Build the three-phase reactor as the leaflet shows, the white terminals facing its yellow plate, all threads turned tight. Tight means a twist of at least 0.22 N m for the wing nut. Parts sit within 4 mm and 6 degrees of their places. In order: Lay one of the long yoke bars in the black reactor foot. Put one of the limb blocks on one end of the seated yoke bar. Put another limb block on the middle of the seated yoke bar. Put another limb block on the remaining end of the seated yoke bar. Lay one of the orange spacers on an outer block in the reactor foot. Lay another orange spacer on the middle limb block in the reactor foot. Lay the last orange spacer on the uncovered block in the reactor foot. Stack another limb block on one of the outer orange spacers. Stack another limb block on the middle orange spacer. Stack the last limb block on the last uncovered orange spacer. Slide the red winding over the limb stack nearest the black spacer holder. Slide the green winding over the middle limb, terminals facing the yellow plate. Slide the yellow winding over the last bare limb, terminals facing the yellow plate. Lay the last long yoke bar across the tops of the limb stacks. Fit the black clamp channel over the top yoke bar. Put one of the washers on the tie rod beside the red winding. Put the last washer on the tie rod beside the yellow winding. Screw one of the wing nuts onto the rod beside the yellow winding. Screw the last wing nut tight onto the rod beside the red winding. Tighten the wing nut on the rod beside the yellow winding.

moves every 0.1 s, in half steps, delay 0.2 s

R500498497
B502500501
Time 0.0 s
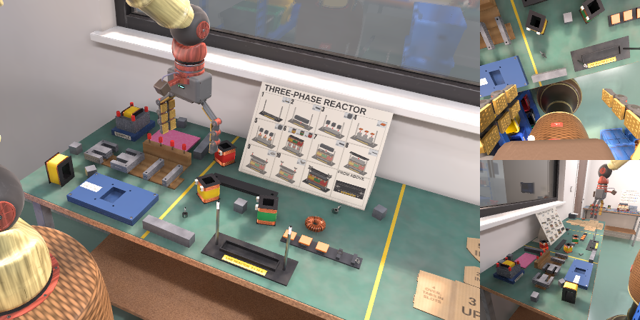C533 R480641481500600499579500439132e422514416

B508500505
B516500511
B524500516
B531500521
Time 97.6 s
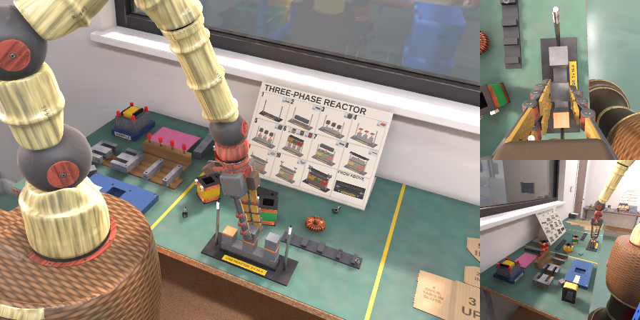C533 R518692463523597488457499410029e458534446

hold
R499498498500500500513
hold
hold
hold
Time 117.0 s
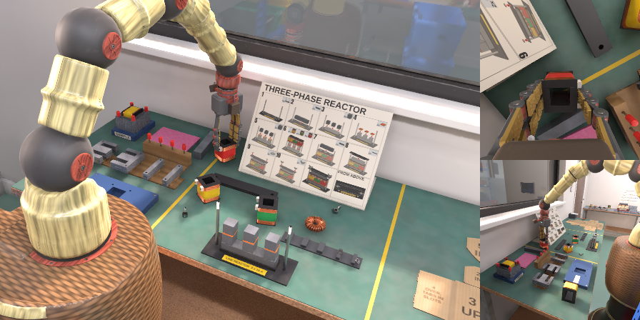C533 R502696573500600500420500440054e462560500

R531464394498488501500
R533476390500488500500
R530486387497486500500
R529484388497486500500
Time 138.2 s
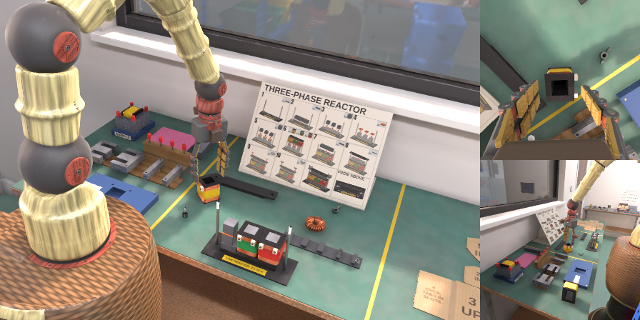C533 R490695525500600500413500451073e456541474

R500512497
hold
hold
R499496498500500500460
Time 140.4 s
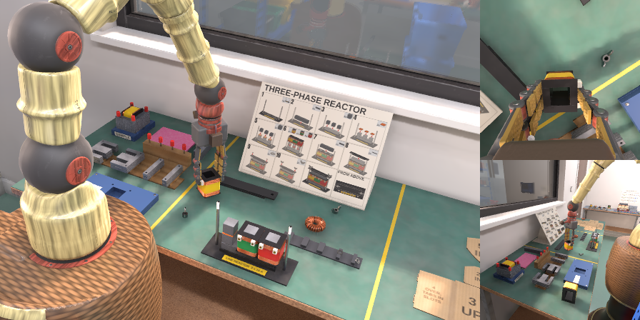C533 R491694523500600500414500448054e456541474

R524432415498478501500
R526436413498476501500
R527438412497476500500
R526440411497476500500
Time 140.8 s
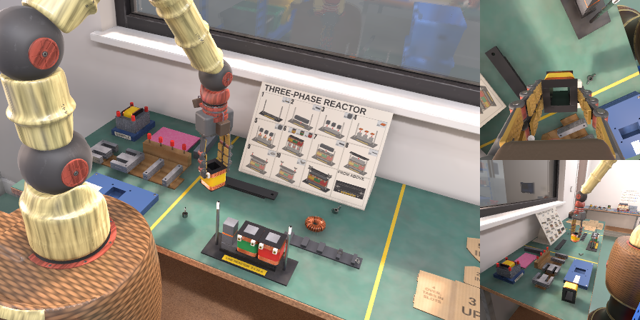C533 R494678509500600500423500436054e450530459

R525440409497478500500
R525440409497476500500
R527440408497476500500
R527450408497476500500
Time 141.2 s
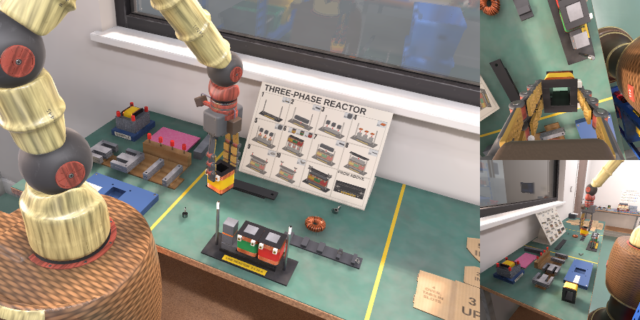C533 R500667491500600500435500424054e444524445

R526482413499474498500
R522518424497474500500
R511558453497480500500
R506576482497488500500
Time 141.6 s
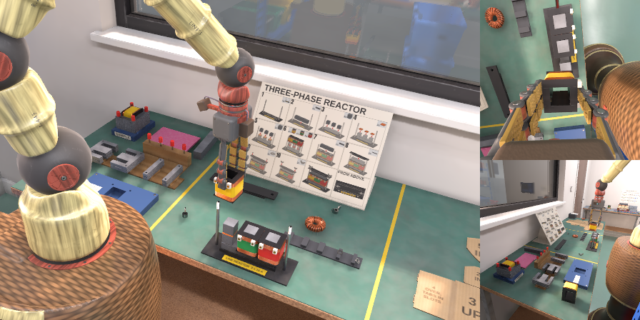C533 R505661473500600501450501413054e438520435

R500566497499492498500
R498540501
R496514498
Re501510502
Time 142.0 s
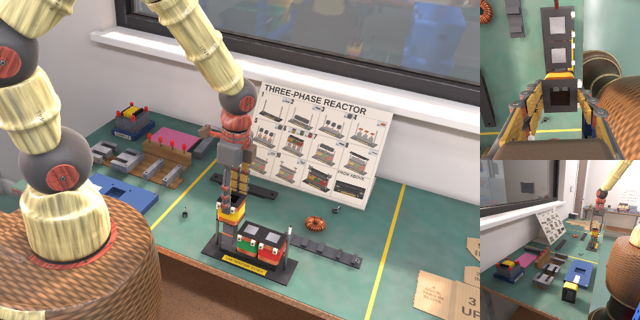C533 R506675469500600499458499409054e447524439

hold
hold
hold
hold
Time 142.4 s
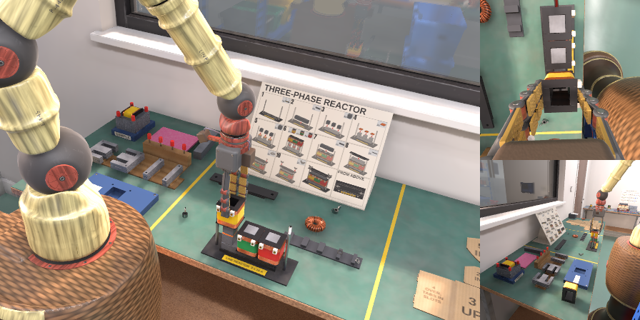C533 R506676469500600500458500409054e448525439

hold
hold
R497494500
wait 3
R499498498
R502502499
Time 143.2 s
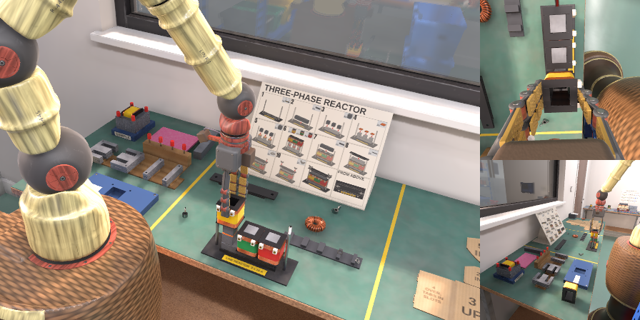C533 R506676469500600499458500409054e448525439

R502502499498500501500
hold
R497496500
R497498500
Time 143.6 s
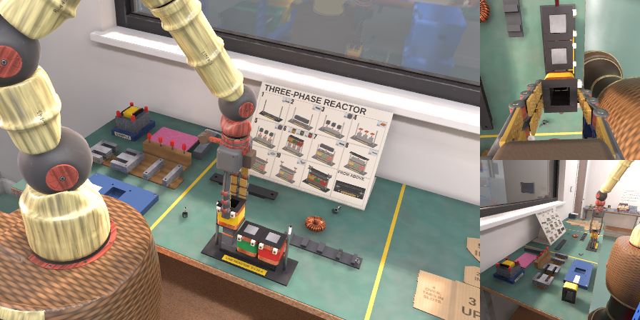C533 R506677469500600499458499409054e449526440

R497502500
R499502498
hold
hold
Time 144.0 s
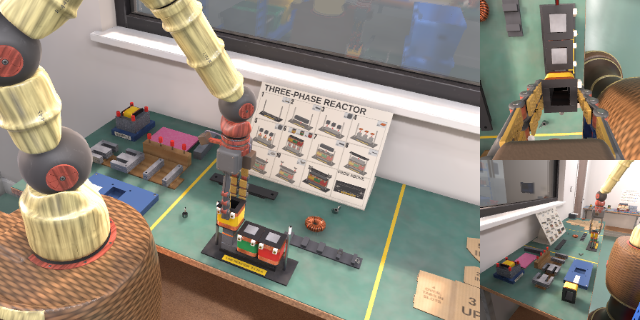C533 R506678469500600499458499409054e450526440

hold
R498508497
R496522498
R496526498
R499520498
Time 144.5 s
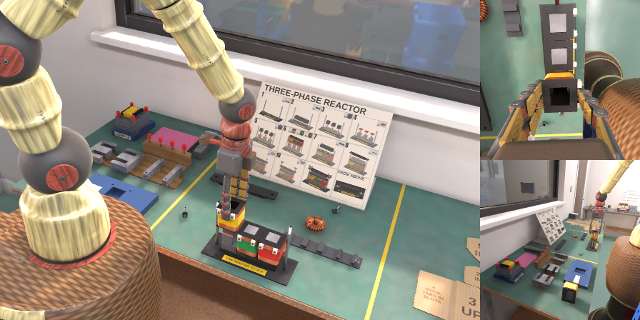C533 R506679469500600499458499409054e451527441

R499514498
R497508500
R497504500
R499504498
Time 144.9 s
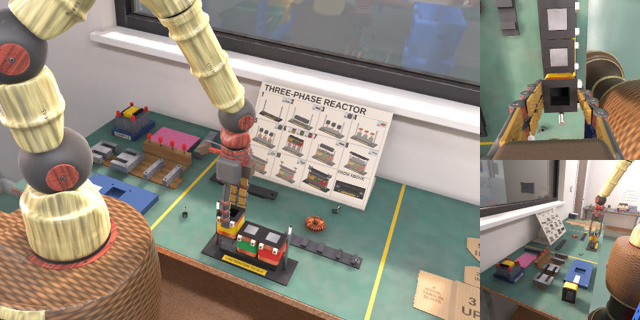C533 R506685469500600499458499409054e455529443

hold
hold
hold
R496502498
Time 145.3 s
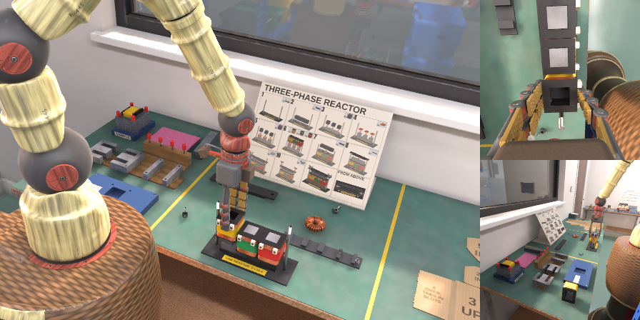C533 R506687469500600499458499409054e456530443

R498512497
R499522498501500502500
R500524497
R500518497
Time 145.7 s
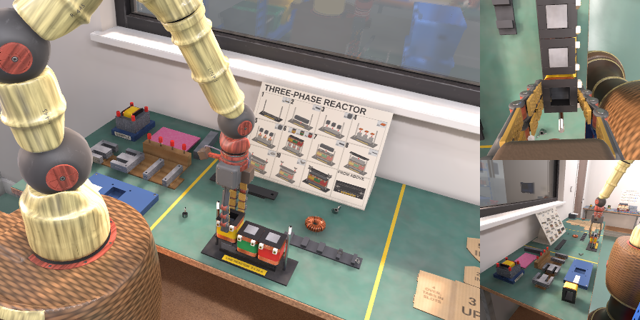C533 R506689469500600499458499409054e457531444

R499508498
R497500500
hold
hold
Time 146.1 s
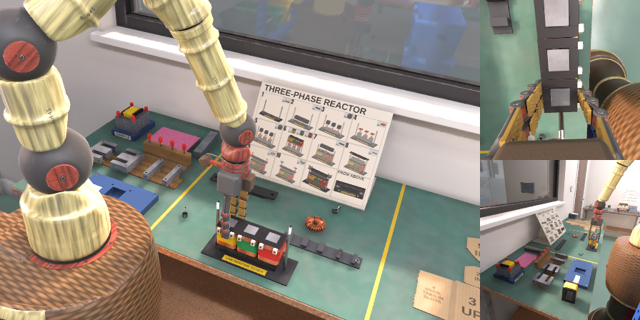C533 R507693469499600499458499409054e461534445

R499500498500500500512
hold
hold
hold
hold
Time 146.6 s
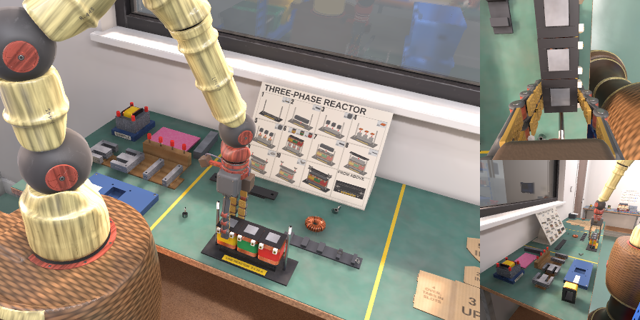C533 R507694469499600500458499409055e461534445

hold
hold
hold
R497480500
R497458500
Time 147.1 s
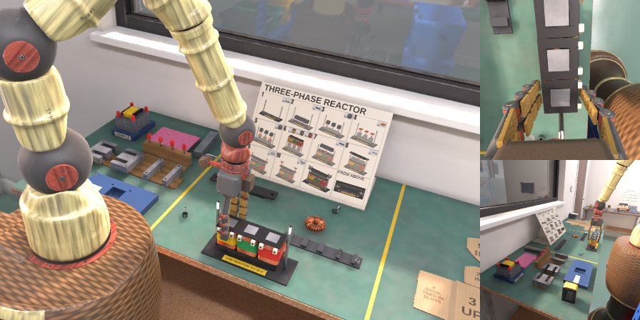C533 R507694469499600499458499409066e461534446

R499426498500492500500
R497406502500480500500
R492404529500470500500
R486420560500462500497
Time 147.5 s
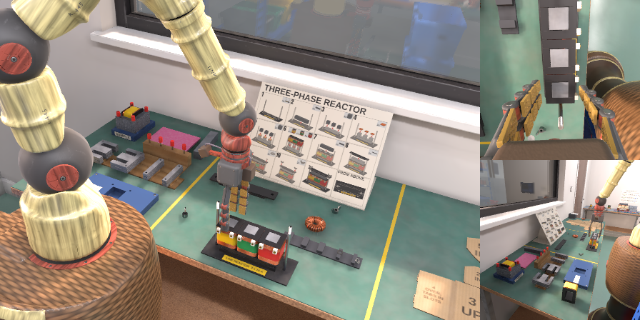C533 R507684469499600500461499408066e455530443

R484456589501458502500
R480490607501458502500
R478514614501458502496
R478518614501460502497
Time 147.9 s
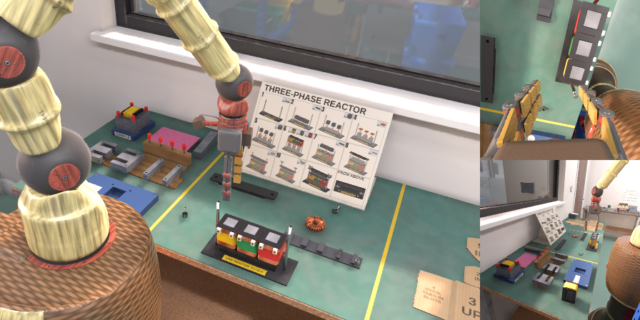C533 R504671482500600499487499401064e446524441

R476518611503462500500
R476518611503462500500
R476518611503460500500
R477520613503460500496
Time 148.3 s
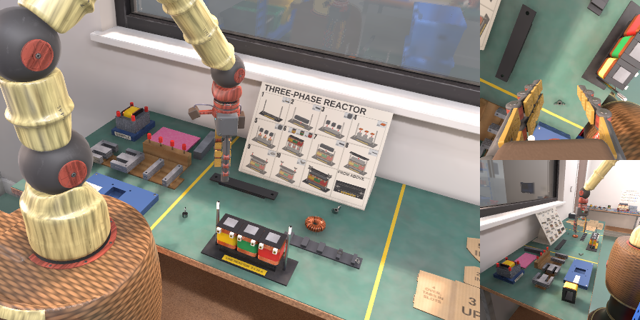C533 R500675506500600499515499401060e451528454

R477520613503460500500
R477520613503462500500
R477520613503462500500
R477520610503462500497
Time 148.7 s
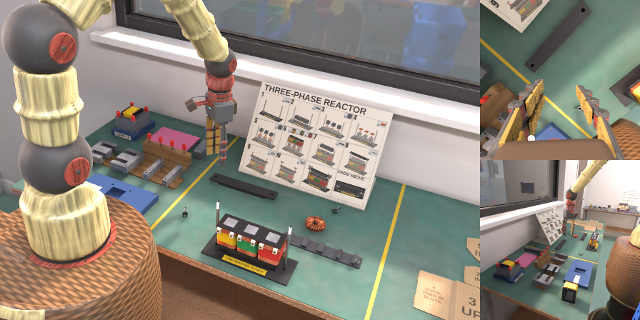C533 R496679529500600498542499409056e453534468

R477518610504460502500
R478520611504460502500
R478520611503462500500
R478520611503462500496
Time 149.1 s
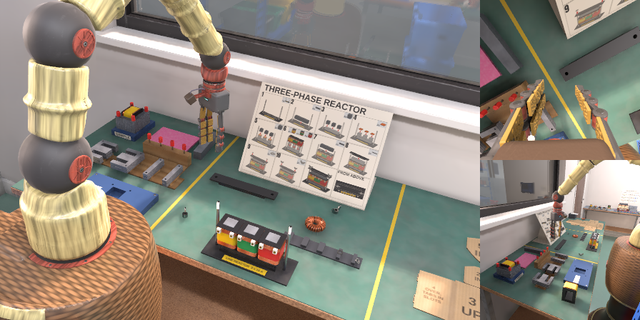C533 R491683552499600499566499424053e454542483

R477520613503460500500
R479522609503460500500
R479528603503462500500
R482536590504466499500
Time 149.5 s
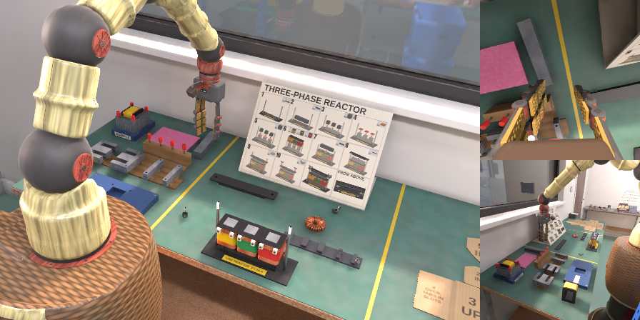C533 R487688576499600499584500446049e454553498

R488540556503476500500
R495538519503488500500
R502522499503496500500
hold
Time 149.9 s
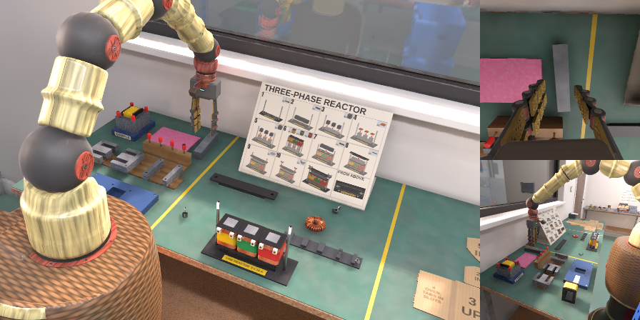C533 R484696592499600499593500464049e454565510

hold
hold
hold
hold
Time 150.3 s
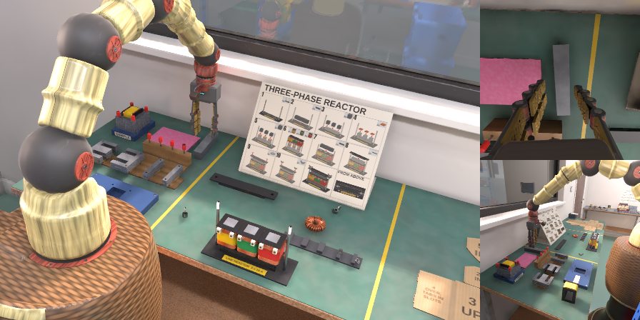C533 R484698592499600500594500465049e454567511

hold
R502496496
hold
R502496496
hold
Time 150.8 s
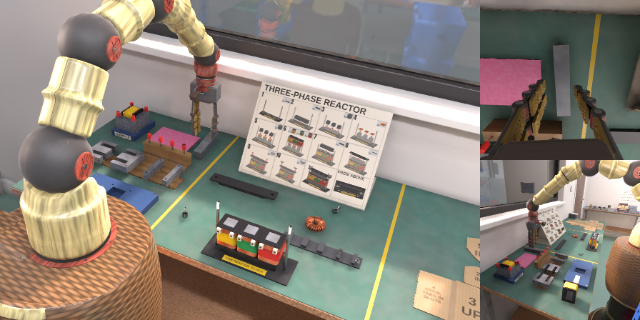C533 R484698592499600500594500465049e454567511

hold
R503506498
R506518498500498500496
R506534498
R506544498502500499487
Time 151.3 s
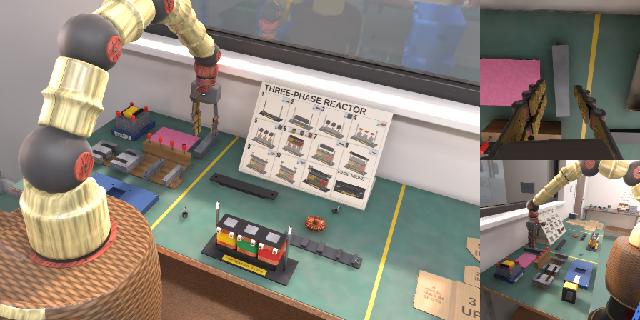C533 R485699592499600500594500465049e454567511

R503538498
R500526497
R500508497
R500500497500500500500
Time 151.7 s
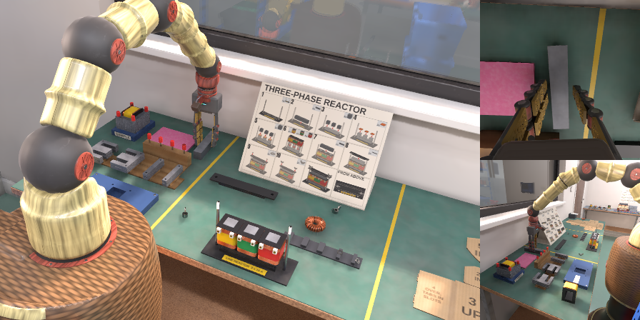C533 R486708592500600500594500465041e456573514

hold
R500498497500500500464
R500498497
hold
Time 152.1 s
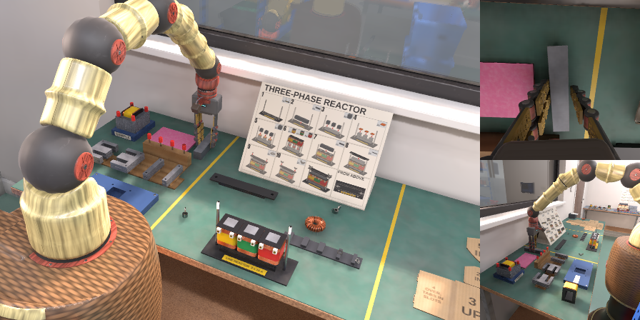C533 R486709592500600500594500465036e456574514

hold
hold
hold
hold
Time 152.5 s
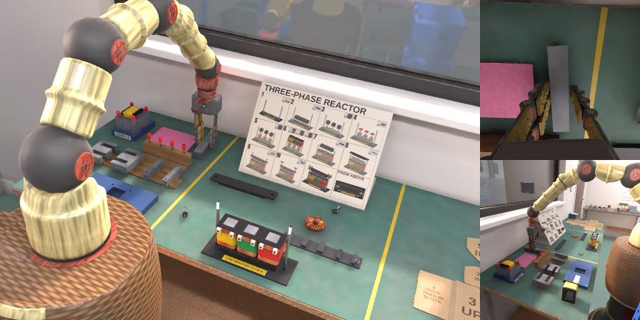C533 R485709592500600500594500465032e456574514

hold
hold
hold
hold
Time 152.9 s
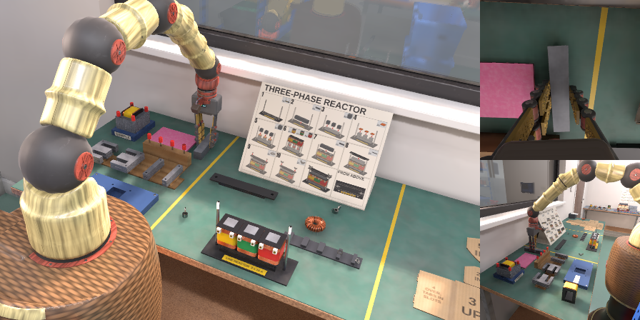C533 R485709592500600500594500465030e456574514

hold
R500480497
R501462494500502500500
R504430486500512500500
R511406471503522500500
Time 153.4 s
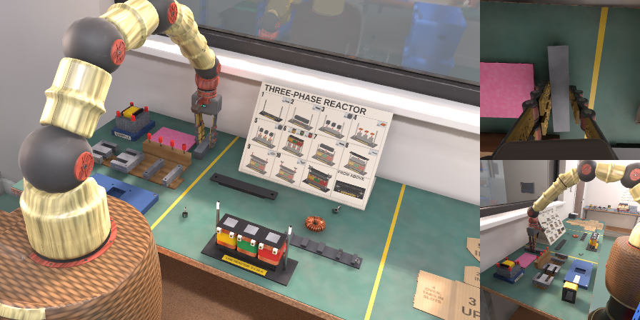C533 R485709592500600499594500465029e456574514

R517408438503530500500
R525428412500532500500
R529450398498534501500
R529462398498534501500
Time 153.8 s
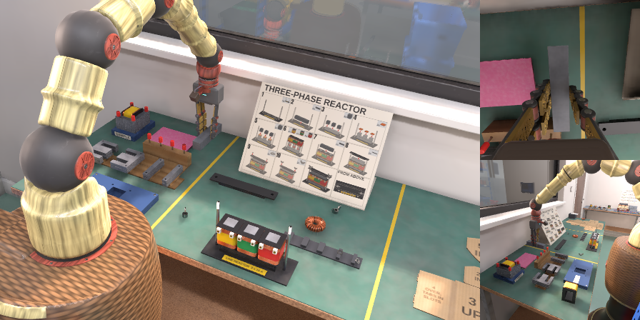C533 R487695586500600501588500452029e455561506

R529466398497534500500
R528464396497534500500
R529462395498534501500
R531462394498534501500
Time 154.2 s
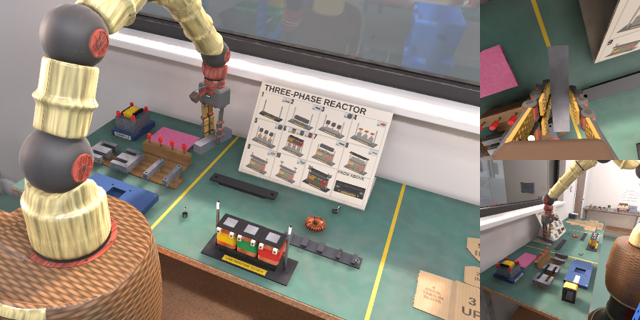C533 R493687565500600501574500432029e456549493

R531462394498532501500
R529464395497532500500
R531462397499534498500
R529462395499534498500
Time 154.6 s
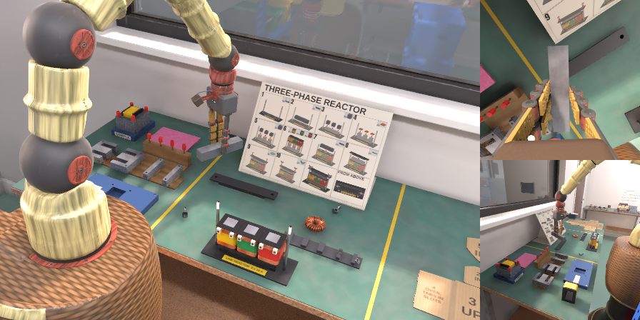C533 R498681543500600500555501417029e457539478

R529464395498534501500
R528464396498534501500
R531464397498534501500
R529462395497534500500
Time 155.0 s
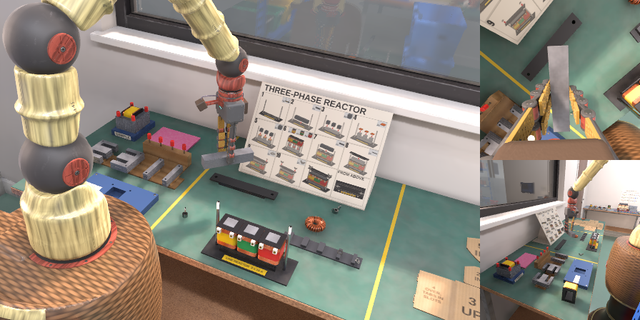C533 R504675521500600500533500406029e455532464

R529462395497534500500
R527462395499532498500
R527464395499532498500
R529464395497534500500
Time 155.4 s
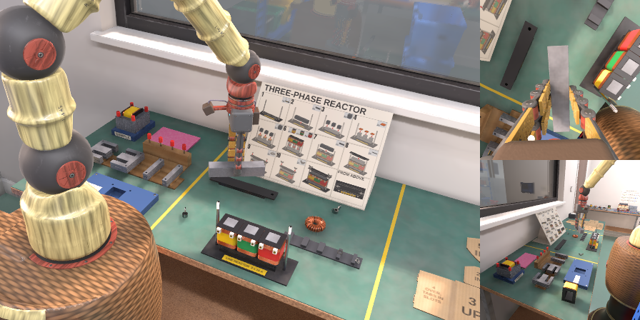C533 R510669500499600500509500400029e453527451

R529466395497534500500
R529476398497536500500
R525504406497536500500
R521534423497534500500
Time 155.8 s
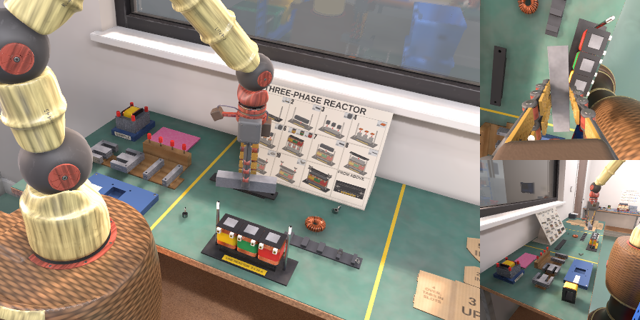C533 R516664478499600500485500401029e449523441

R512566454499526498500
R505578483499516498500
R499566498500508500500
R497538502500504500500
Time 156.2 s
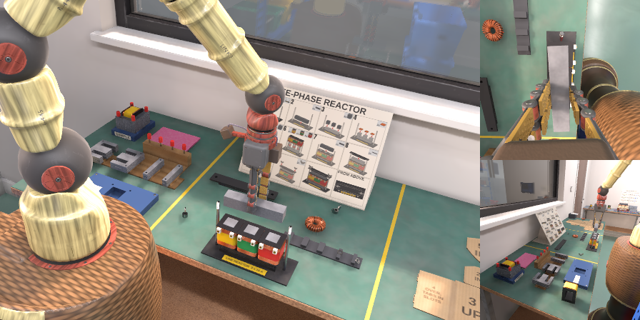C533 R520671462500600500462500408029e454525438

R497512500
Re496516501
Re493514498
hold
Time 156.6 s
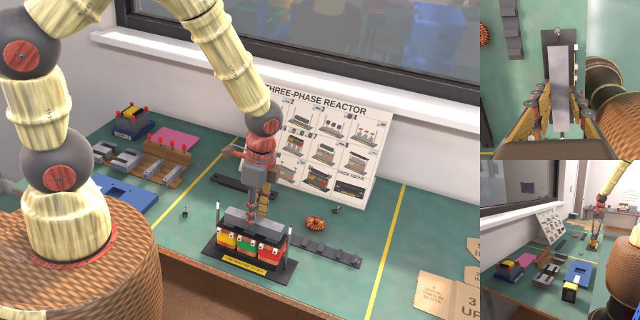C533 R520682462499600499458499409029e461529440

hold
hold
hold
R497490500
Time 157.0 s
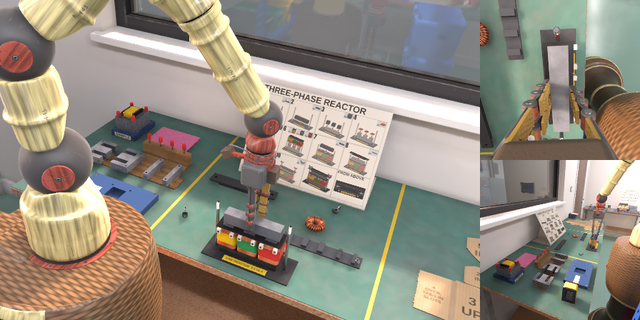C533 R520683462499600499458499409029e460531440

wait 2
R496490501
hold
R496490501
hold
